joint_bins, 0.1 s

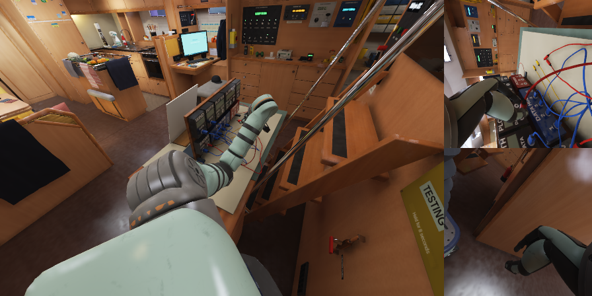R joints -27 31 -24 74 5 2 19, 132 -339 589, 0 0 -100, 99 17 0, 13, tips 13 22 105, 13 57 105, 6 37 62. L joints 28 27 24 100 14 -125 29, 414 579 1067, -41 53 -74, -80 -61 1, 1, tips 12 -30 105, 13 -50 107, 6 -38 54. Torso joints 332. Base. Head 62 42. Camera 53 74 1467, 32 66 -68, 88 -47 -4

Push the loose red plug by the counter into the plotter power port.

128 128 128 128 128 128 128 40 128 128 128 128 128 128 128 128 128 132 136 125 114 129 141 125 0 128 128 128 128 128 128 128 128 128 128 128 128 128 128 128
